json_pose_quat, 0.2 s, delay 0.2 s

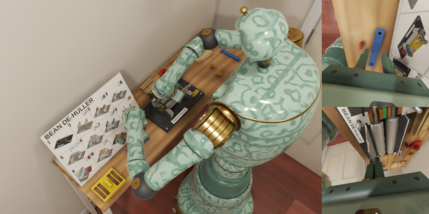R 346 8 115, 0 -56 -83, 100 -1 1, 2. L 355 290 39, 0 -1 -100, 98 -18 0, 36. Base. Camera -138 708 1286, 36 -42 -83, -76 -65 0
{"right": {"position": [0.346, 0.008, 0.115], "rotation": [0.212, 0.679, 0.673, -0.206], "gripper": 0.002}, "left": {"position": [0.355, 0.290, 0.039], "rotation": [0.002, 0.769, 0.639, -0.001], "gripper": 0.036}, "base": [0.000, 0.000, 0.000]}

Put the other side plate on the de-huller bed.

{"right": {"position": [0.346, 0.007, 0.111], "rotation": [0.204, 0.681, 0.675, -0.197], "gripper": 0.000}, "left": {"position": [0.355, 0.290, 0.038]}}
